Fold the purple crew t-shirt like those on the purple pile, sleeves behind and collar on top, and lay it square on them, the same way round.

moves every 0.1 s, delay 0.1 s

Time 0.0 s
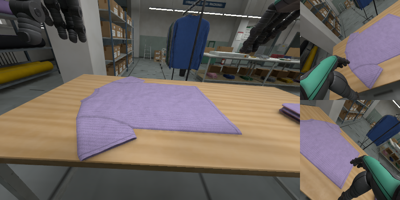C529 R565502313500600500485500599096t515488623i521606624m504606625r487607622l472604602e614495231 L469501294500600499515499401096t515512623i521394624m504394625r487393622l472396602e403494239 E491505

hold
E490502
E466506
E432513
E397519
E373524
E365526
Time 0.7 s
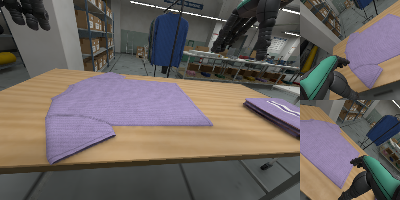C530 R546502324500600500466500594096t515488623i521606624m504606625r487607622l472604602e611495253 L456501287500600500533500406096t515512623i521394624m504394625r487393622l472396602e402494220 E478507

E374524
E400519
E437512
hold
hold
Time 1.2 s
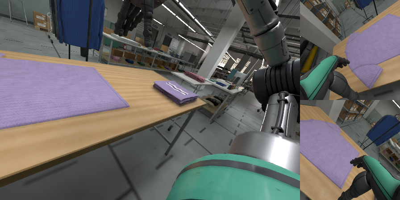C526 R484503334500600500420500560096t515488623i521606624m504606625r487607622l472604602e577496310 L429502253500600500580500440096t515512623i521394624m504394625r487393622l472396602e421495167 E444514

hold
hold
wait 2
R500499500 L500499500
R502494499e502495499 L502494499e497501504
R503486498501500501500e504486496 L503486498500500501500e495498508
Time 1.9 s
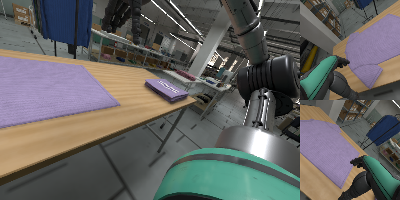C526 R479503333500600500417500556096t515488623i521606624m504606625r487607622l472604602e573496313 L427502250500600500582500443096t515512623i521394624m504394625r487393622l472396602e423495164 E442514

R503477497e506475494 L504478498501500501500e495493510
R503472497e505468493 L503472498e498488510
R502470499e504466493 L502470498e500484509
R501473500e503467494 L500474499e502483507
R499477500e504469495 L499478500e502483504
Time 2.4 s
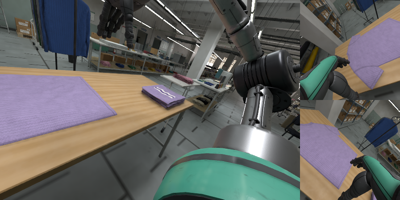C524 R474503335499600501417499555096t515488623i521606624m504606625r487607622l472604602e569496315 L423503252499600501583501444096t515512623i521394624m504394625r487393622l472396602e417503172 E442514

R499478500e504469495 L499478501e503483504
R500478501e504470495 L500478500e504482503
R500479501e504472495 L500480500e504483502
R499481500e503473496 L499480500e503485503
R498481500e502473496 L499481501e503485504
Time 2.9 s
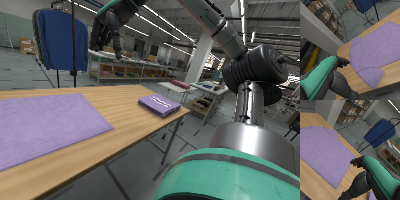C522 R465508340499600500416499554096t515488623i521606624m504606625r487607622l472604602e562497317 L416507256500600501584501445096t515512623i521394624m504394625r487393622l472396602e412511177 E442514

R498480501e502473497 L499481501e503486505
R499482501e501473497 L499483501499500500500e503487505
R499487501499500500500e502475498 L498487501e503488502
R498495501e500485500 L498495502
R498500501e499495502 L498500501
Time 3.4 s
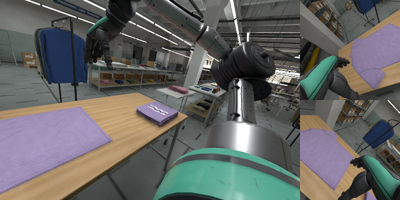C520 R457514344500600500416500554096t515488623i521606624m504606625r487607622l472604602e556498320 L408513260500600500584500446096t515512623i521394624m504394625r487393622l472396602e408518183 E442514

hold
hold
hold
hold
B499497499
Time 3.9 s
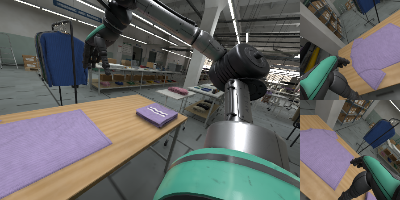C520 R456516345500600499415500553096t515488623i521606624m504606625r487607622l472604602e555498321 L407515260500600500584500446096t515512623i521394624m504394625r487393622l472396602e407520182 E442514

B498491496
B496481493
R503500503500500500500 B495472489
L504498504 B493463486
B491456483
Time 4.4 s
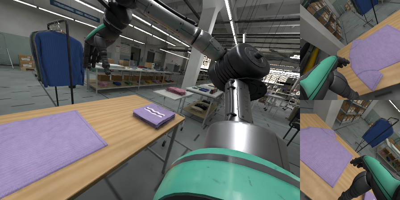C520 R456516345500600500415500553096t515488623i521606624m504606625r487607622l472604602e556498322 L407515260500600500584500446096t515512623i521394624m504394625r487393622l472396602e408520183 E442514

B490451481
B489448479
B489446478
B489446479
B490449480
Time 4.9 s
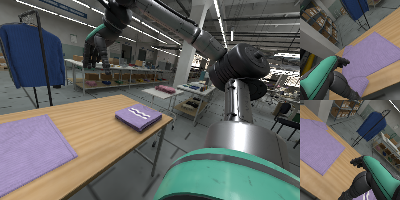C520 R456516345500600500415500553096t515488623i521606624m504606625r487607622l472604602e555498321 L407515260500600500584500446096t515512623i521394624m504394625r487393622l472396602e407520183 E442514

B490453481
B492458483
B493465486
B495474490
B497483494
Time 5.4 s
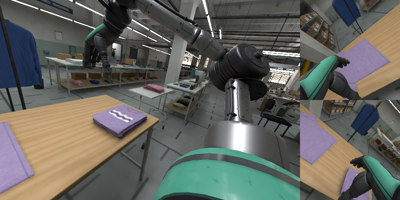C520 R456516345500600500416500553096t515488623i521606624m504606625r487607622l472604602e554498321 L407515260500600500584500446096t515512623i521394624m504394625r487393622l472396602e407520182 E442514

hold
hold
hold
hold
hold
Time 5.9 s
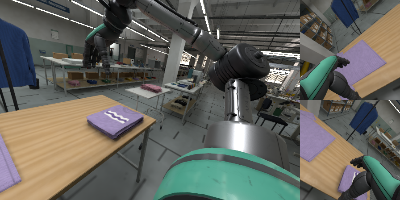C520 R456516345500600500415500553096t515488623i521606624m504606625r487607622l472604602e555498321 L407515260500600500584500446096t515512623i521394624m504394625r487393622l472396602e408520183 E442514

hold
hold
hold
hold
E507501
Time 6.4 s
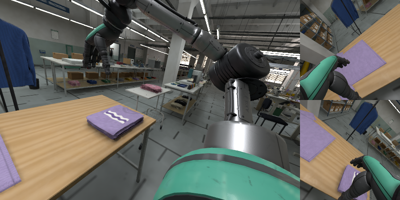C520 R456516345500600500415500553096t515488623i521606624m504606625r487607622l472604602e555498321 L407515260500600500584500446096t515512623i521394624m504394625r487393622l472396602e407520183 E442514

E528504
E559509
E594514
E624519
E644522
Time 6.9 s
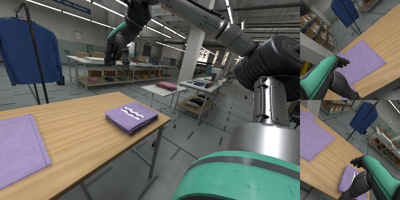C523 R478514351500600500427500568096t515488623i521606624m504606625r487607622l472604602e571497310 L415514277500600500573500431096t515512623i521394624m504394625r487393622l472396602e401518200 E452516

E652523
E648522
E631520
E602516
E565510
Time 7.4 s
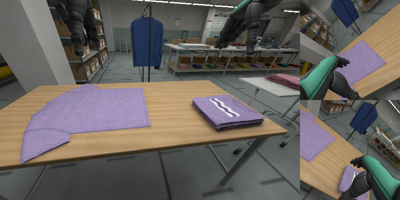C533 R568510334500600500491500600096t515488623i521606624m504606625r487607622l472604602e609493241 L471509321500600500508500400096t515512623i521394624m504394625r487393622l472396602e409514273 E495522

hold
hold
hold
hold
hold
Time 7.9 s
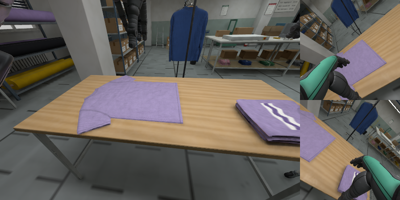C535 R590509316500600500513500599096t515488623i521606624m504606625r487607622l472604602e610492216 L493508325500600500486500401096t515512623i521394624m504394625r487393622l472396602e422513292 E508524

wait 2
R502500499
R507502498
R514506495500500499500
R523511492500500498500
R530516489499500498500e512516487
R535522487499499497500e513520485
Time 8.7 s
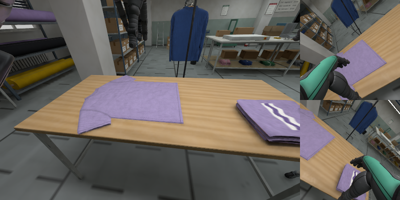C535 R596512314501600500513500599096t515488623i521606624m504606625r487607622l472604602e613495214 L493509325500600500486500401096t515512623i521394624m504394625r487393622l472396602e423513292 E508524

R537528485498498497500e516526484
R536536485497496497500e518533486
R532543486497494497500e518538487
R524552489497491497500e517544491
R514556493497487497500e516550496
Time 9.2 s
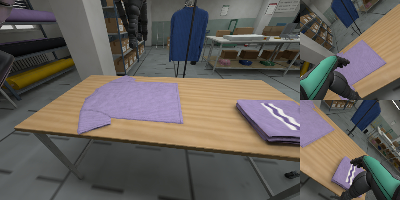C535 R614528308506600497508502600096t515488623i521606624m504606625r487607622l472604602e621510207 L493509325500600500486500401096t515512623i521394624m504394625r487393622l472396602e422513292 E508524

R501559499497483496500e513552504
R485559506497479496500e510554512
R471557513499477496500e506555520 Le499500500
R467551522500485500500e501554529
R469546532500499507500e496551537
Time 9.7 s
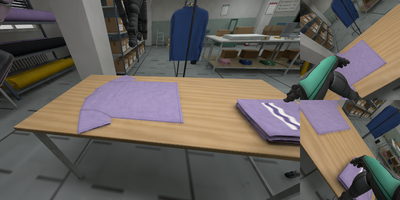C535 R612557308513599496477507597096t515488623i521606624m504606625r487607622l472604602e627537210 L493508325500600500486500401096t515512623i521394624m504394625r487393622l472396602e422513292 E508524

R470543540498512512500e490547545
R466541545496517513500e485540548
R456535548496516511500e480531552
R447528547497514508500e476524553
R440521544498512505500e472517552
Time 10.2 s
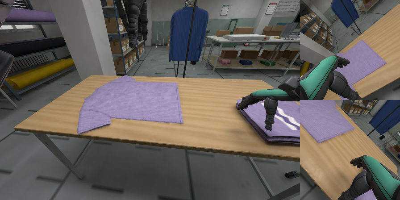C535 R592579328496600492489508599096t515488623i521606624m504606625r487607622l472604602e621559233 L493508325500600500486500401096t515512623i521394624m504394625r487393622l472396602e422513292 E508524

R437514541500511502500e470510550
R436508537502509500500e468503547
R438504532503508498500e468499543
R442499527504507497500e469494538
R447496522505506496500e470492532
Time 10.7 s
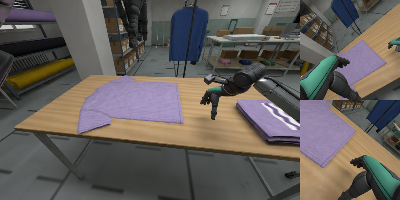C535 R560585348492599493505508600096t515488623i521606624m504606625r487607622l472604602e605563258 L493508325500600500486500401096t515512623i521394624m504394625r487393622l472396602e422513292 E508524

R453493518506505496500e473491527
R460493513506504496500e476491521
R468494509506503496500e481492516
R476493507505502497500e486493512
R484496504503501498500e491496508
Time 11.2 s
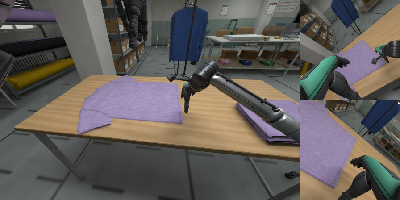C535 R538582357499600502513498599096t515488623i521606624m504606625r487607622l472604602e592559272 L493509325500600500486500401096t515512623i521394624m504394625r487393622l472396602e423513292 E508524

R492498502
R498498501501500500500
hold
hold
hold
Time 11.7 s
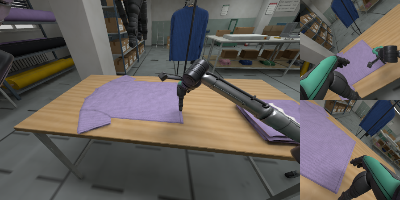C535 R533581358501600505514495599096t515488623i521606624m504606625r487607622l472604602e589557274 L493508325500600500486500401096t515512623i521394624m504394625r487393622l472396602e423513292 E508524

R500501500t500502501i500498501m500498500r500498500l500499501 L496505501t500498501i500502501m500502500r500502500l500501501e492499497
R500502500t500507501i500493501m500492500r500492500l500495503 L491510502t500493501i500507501m500508500r500508500l500505503e483498493
R500503500t500511501i500489501m500488500r500488500l500492504 L486515503t500489501i500511501m500512500r500512500l500508504e478499491
R499504499t500513500i500487500m500488500r500488500l500492504 L484518503t500487500i500513500m500512500r500512500l500508504e475503490
R500503500t500512500i500489500m500488500r500488500l501492504 L483520504t500488500i500511500m500512500r500512500l501508504e473501487
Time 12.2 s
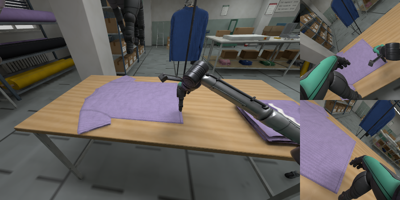C535 R533582358501600505514495599089t515495624i521598626m504599625r488599622l472600605e589558274 L490512326500600500486500401089t515505624i521402626m504401625r488401622l472400605e417513290 E508524

R500505500t500512500i500489500m500488500r500488500l501493503 L481522505t500488500i500512500m500512500r500512500l501507503e473507488
R500505500t500514500i500488500m500488500r500488500l501490502 L478524505501500500500t500486500i500512500m500512500r500512500l501510502e473513489
R500506500t500506500i500493500r500493500l500491501 L477528506t500494500i500507500r500507500l500509501
R500505500t500510500i500496500m500498500r500495500l500492500 L475529506t500490500i500503500m500502500r500505500l500508500
R500507499t500499500i500498500m500498500r500498500l499500500 L473532506t499500500i500502500m500502500r500502500l499500500
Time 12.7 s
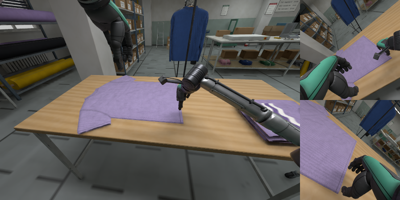C535 R533585359501600505514495599052t515513624i521580625m504581625r488581622l473585609e590559273 L480524329500600501486501401052t515487624i521420625m504419625r488419622l473415609e403518284 E508524

R500507500t500503500i500496500m500496500r500496500l500497500 L472533507t500497500i500504500m500504500r500504500l500503500
R500507500t500509499i500494499m500496499l500497500 L471534508t500492499i500506500l500503500
R500508500t501523495i500488498m500493498r500498500 L469535508501500500500t502477495i500512498m500507498
R500508499t500501500i500499500m500499500 L468537507t500498500i500502500m500501500l500502500
R500508499t500492501i500503501 L468538507t500507501i500497500
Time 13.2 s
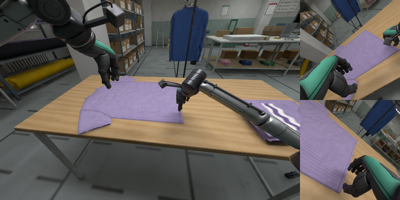C535 R533588359501600505514495599035t515525623i521573625m504576624r488577622l473580609e590561273 L466541333500600502486502401035t515475623i521427625m504424625r488423622l473420609e390529276 E508524

R500507500i500506501 L468538508
R500507500t500494501 L468538508501500500500
R500508500 L468538508
R500508500 L468538508
R500508500 L468537508
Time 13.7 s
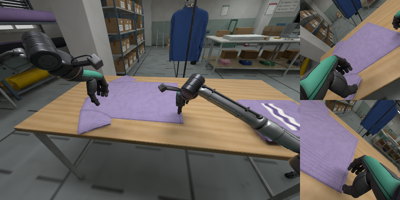C535 R533593358501600505514495599044t515517624i521576625m504576625r488577622l473579609e590563272 L449561337501600503486503401043t515482624i521424625m504424625r488423622l473421609e379537261 E508524

R500508500 L469536507
R500507499 L470535507501500500500
R501506500 L471533507
R501506500 L472532507
R500507500 L474530506
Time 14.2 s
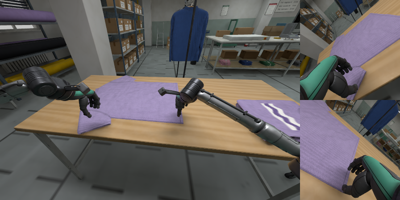C535 R533597358501600505514495599044t515517625i521576625m504576625r488577622l473579609e590564271 L434580341501600504486504401043t515482624i521424625m504424625r488423622l473421609e375539250 E508524

R500507499 L476528506501500500500
R500506499 L478526505
R500505500 L480524505
R500504500 L482521504
R500503500 L484518504
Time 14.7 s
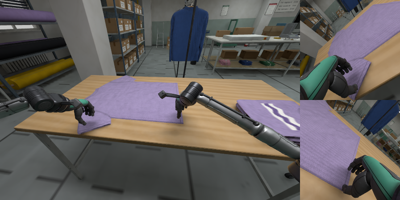C535 R534600359501600505514495599044t515517625i521576625m504576625r488577622l473579609e590566271 L422594345501600504486504401043t515482624i521424625m504424625r488423622l473421609e373540245 E508524

R500503500 L486515503
R500502500 L489513503501500500500
L493507502
hold
hold
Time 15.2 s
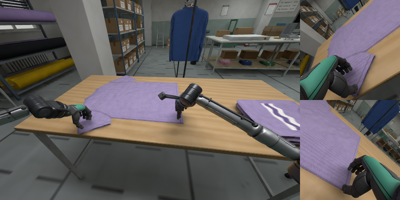C535 R534601359501600505514495599044t515517625i521576625m504576625r488577622l473579609e590566271 L415602346501600505486505401043t515482624i521424625m504424625r488423622l473421609e373540244 E508524

hold
hold
hold
L501499500
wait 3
R500502499 L500502500
R500504499 L500504500
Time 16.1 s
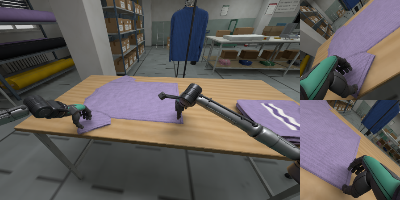C535 R533601359501600505514495599044t515517625i521576625m504576625r488577622l473579609e590566271 L415601346501600505486505401043t515482624i521424625m504424625r488423622l473421609e373540244 E508524

R500507499 L500506500
R500508500 L500507500
R500509500 L500509501
R500509499 L500510501
R500510499 L500510501
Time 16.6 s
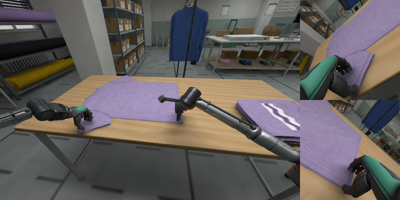C535 R533605358501600505514495599044t515517625i521576625m504576625r488577622l473579609e589568270 L415605347501600505486505401043t515482624i521424625m504424625r488423622l473421609e373541245 E508524

R500510499 L501510501
R500509500 L501509501
R500509500 L501509501
R500507499e501500500 L500507501
R500505499 L500505500
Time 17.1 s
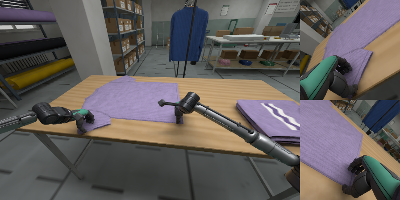C535 R533610358501600505514495599044t515517625i521576625m504576625r488577622l473579609e589570269 L416610348501600505486505401043t515483624i521424625m504424625r488423622l473421609e374542247 E508524

R500502500 L499504500
hold
L499504500
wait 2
R500502501499500500500 L499503500499500500500
R500503501497500500500 L499503500497500500500
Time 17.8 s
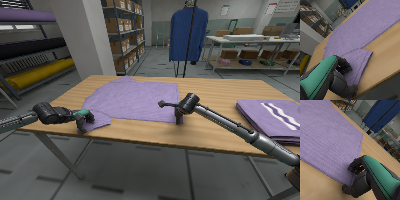C535 R533611358500600505514495599044t515517625i521576625m504576625r488577622l473579609e589569269 L415610348501600505486505401043t515483624i521424625m504424625r488423622l473421609e374542247 E508524

hold
Lt500501501
L500502500
hold
Rt500503500i500498500m500498500r500498500l500498500 Lt500499500i500502500m500502500r500502500l500502500
R500502501t500505499m500499500r500494500l500494500 L500502501t500494499r500506500l500506500
R500502502t500512498i500495499m500498499l500494500 L500502502t501487497i500506499m500503499
